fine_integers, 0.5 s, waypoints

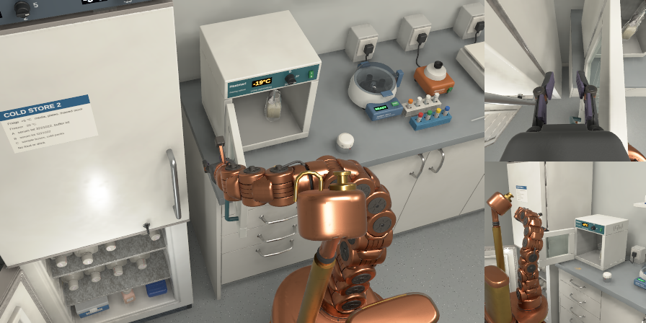R 413 316 594, 82 1 -58, 2 -100 1, 40. Camera -581 608 1875, 59 -23 -78, -32 -95 3
41337,31650,59432,-27891,-377,-14399,4018

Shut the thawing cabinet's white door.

40522,31708,58432,-27895,-433,-14213,4018
